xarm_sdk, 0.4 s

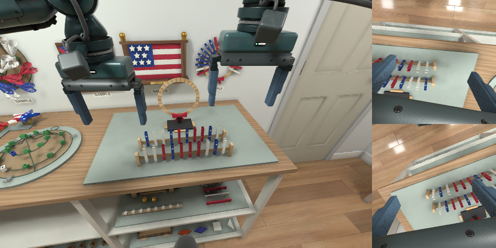R 401 -114 1209, 0 0 -100, 0 100 0, 110. L 387 153 1171, 0 0 -100, 0 100 0, 110. Base. Camera 116 0 1356, 80 0 -59, 0 -100 0
right.set_servo_cartesian([400.6, -113.6, 1208.9, 180.0, 0.1, 179.9])
right.set_gripper_position(850)
left.set_servo_cartesian([386.7, 153.2, 1170.6, -180.0, 0.1, -180.0])
left.set_gripper_position(850)
base.move(0.0, 0.0, 0.0)

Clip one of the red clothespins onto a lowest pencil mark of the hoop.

right.set_servo_cartesian([401.2, -113.3, 1208.6, 180.0, 0.0, 179.9])
left.set_servo_cartesian([387.3, 153.4, 1170.3, -180.0, 0.0, -180.0])
base.move(100.5, -36.2, 5.7)
